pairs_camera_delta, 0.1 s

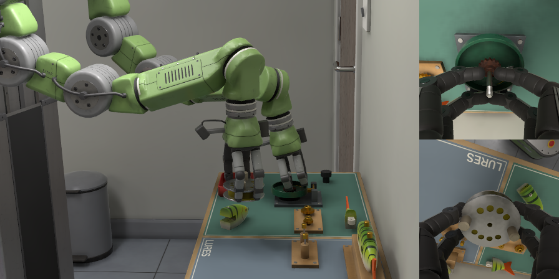R 67 97 1368, 4 96 27, -19 -26 95, 58, tips 19 -37 146, 18 37 146, -18 39 146, -18 -37 146. L 207 111 1607, 28 93 23, 11 -27 96, 10, tips 19 13 130, 18 -13 130, -18 -5 129, -18 6 129. Base. Camera 1359, -4 -96 -27

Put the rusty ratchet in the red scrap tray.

R: position x=+0 y=+0 z=+0 grip=-15 thumb thumb_x=-1 thumb_y=+12 thumb_z=-2 index index_x=+1 index_y=-18 index_z=-4 middle middle_x=+1 middle_y=-20 middle_z=-5 ring ring_x=+1 ring_y=+17 ring_z=-4 | L: position x=+0 y=-5 z=-1 grip=-10 thumb thumb_x=+0 thumb_y=-6 thumb_z=-3 index index_x=+0 index_y=+9 index_z=-4 middle middle_x=+0 middle_y=+8 middle_z=-4 ring ring_x=+0 ring_y=-8 ring_z=-4 | base forward=+0 left=+0 turn_left=+0.0
